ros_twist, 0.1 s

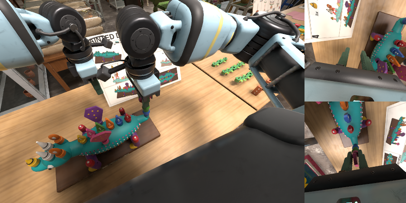R 422 -95 173, 0 0 -100, 99 11 0, 18. L 554 35 164, 0 0 -100, -99 -12 0, 35. Base. Camera 197 -29 479, 56 -24 -80, -39 -92 0

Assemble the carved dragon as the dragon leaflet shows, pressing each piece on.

right_twist: {linear: {x: -0.001, y: 0.000, z: 0.059}, angular: {x: 0.00, y: 0.00, z: 0.00}}
right_gripper: {position: 0.018}
left_twist: {linear: {x: 0.001, y: 0.054, z: 0.060}, angular: {x: 0.00, y: 0.00, z: 0.00}}
left_gripper: {position: 0.075}
cmd_vel: {linear: {x: 0.000, y: 0.000}, angular: {z: 0.00}}
